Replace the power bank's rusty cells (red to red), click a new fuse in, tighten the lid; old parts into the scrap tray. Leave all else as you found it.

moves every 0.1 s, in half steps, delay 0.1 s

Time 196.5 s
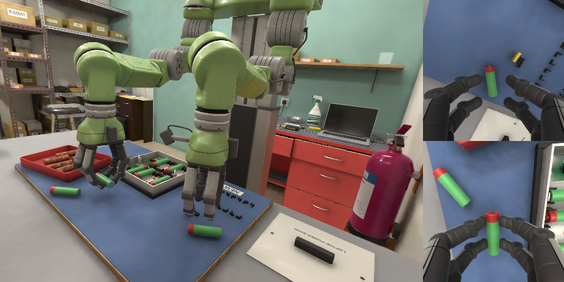C516 R442560366500600499562501578013t518485646i518514645m482514646r482485646e463490441 L502555339500600500523500597032t519524646i518476647m482476646r482524647e538492408

R517468518504530502500 L506526494498470499500
R522470526504546505500 L505518496497476501500
R529484531505558503500 L502506501
R535494537507566504500 L501498503500498500500
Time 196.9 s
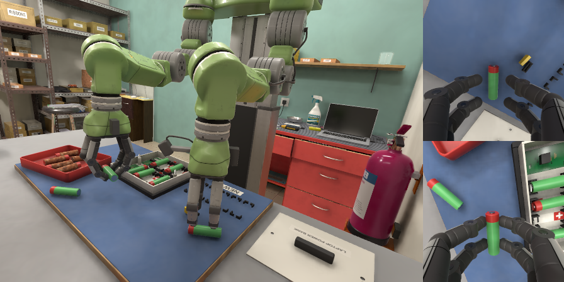C516 R445556369498600501577501564013t518485646i518514645m482514646r482485646e465492444 L503559338500600500508500600032t519524646i518476647m482476646r482524647e538493407

R536496538508572502500
R536498538509576500500
R536498538509576500500
R538498539510576499500
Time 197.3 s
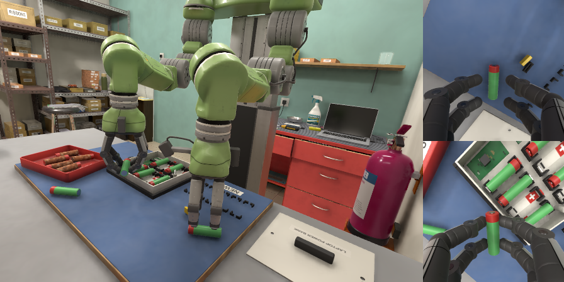C516 R453555376498600507599500516013t518485646i518514645m482514646r482485646e469497448 L503559338500600500507500600032t519524646i518476647m482476646r482524647e538493407

R535498540510574499500
R531500535508566498500
R527504530506556497500
R522514526505546496500
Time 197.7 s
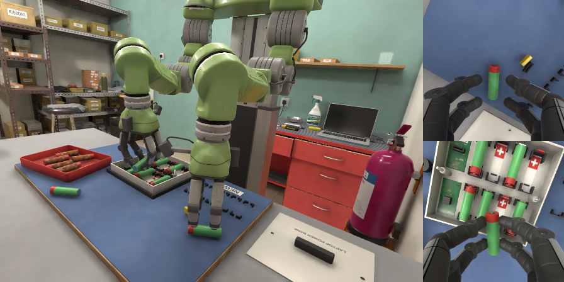C516 R461555384504599512593501463013t518485646i518514645m482514646r482485646e471502452 L503559338500600500507500600032t519524646i518476647m482476646r482524647e538493407

R516520520505534496500
R507514513504520497500
R502504505
Ri500485494m500483493r500519491
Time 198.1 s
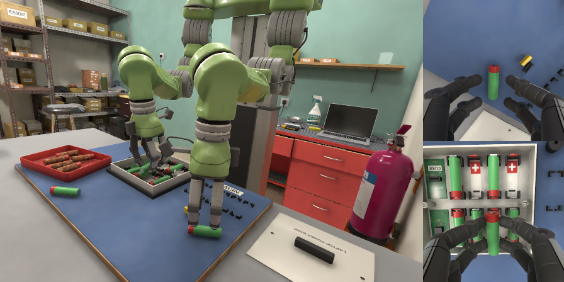C516 R464558388510599514581500441013t518485646i518514645m482514646r482485646e472506455 L503559338500600500507500600032t519524646i518476647m482476646r482524647e538493407

hold
R501500503
R504510502501498498500
R504522500
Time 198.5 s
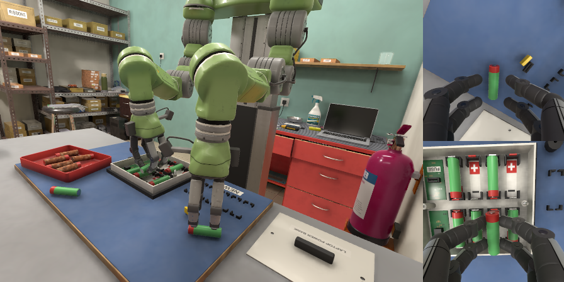C516 R465559388510599514580500440013t518485646i518514645m482514646r482486646e472506455 L503559338500600500507500600032t519524646i518476647m482476646r482524647e538493407

R503524499501500498500
R502518501
R499510502
R498504504
